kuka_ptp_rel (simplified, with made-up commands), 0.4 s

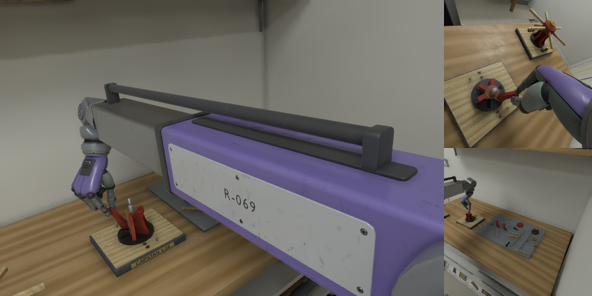R joints -2 88 274 18 -100 -114, 756 54 97, 8 -27 -96, -46 84 -28, 0, tips 16 42 122, 17 59 122, 7 33 70, -8 29 64, -17 31 56. Torso joints 698. Base. Camera 50 214 498, 75 -54 -37, -61 -79 -7

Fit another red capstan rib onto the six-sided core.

PTP_REL {A1 2.28, A2 -0.57, A3 5.6, A4 5.75, A5 -1.89, A6 -2.59}
